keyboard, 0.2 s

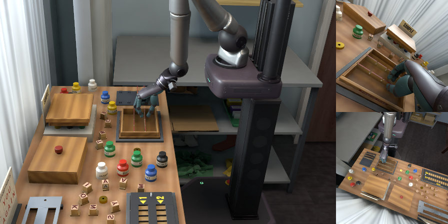R -52 846 1456, -7 100 -4, -99 -7 -7, 12, tips 15 34 125, 24 60 125, 6 60 125, -10 40 65, -22 40 58. Base. Camera 1693, 2 50 87, 100 -5 0

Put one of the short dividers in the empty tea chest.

> a8 r10 w43 i1
